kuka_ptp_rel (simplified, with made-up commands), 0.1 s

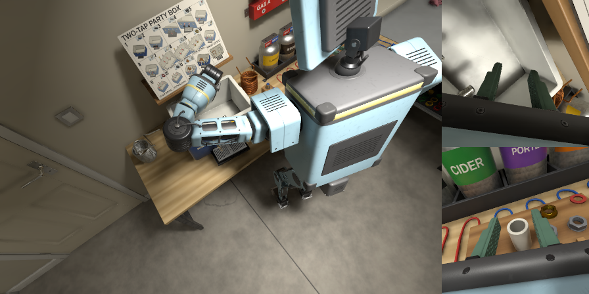R joints 25 42 -12 69 -66 14 -73, 599 -493 71, 96 13 -26, 14 -99 0, 48. L joints 1 103 15 131 75 -68 -74, 409 406 309, 49 10 -87, 73 -59 34, 41. Torso joints 499. Base. Camera -349 465 1079, 48 -1 -87, -31 -94 -16

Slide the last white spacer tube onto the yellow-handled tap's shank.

R: PTP_REL {A1 0.44, A2 -1.64, A3 1.36, A4 -1.76, A5 0.32, A6 1.24, A7 -2.53}
L: PTP_REL {A1 -0.05, A2 0.04, A3 0.01, A4 -0.03, A5 0.01, A6 0.04, A7 0.00}
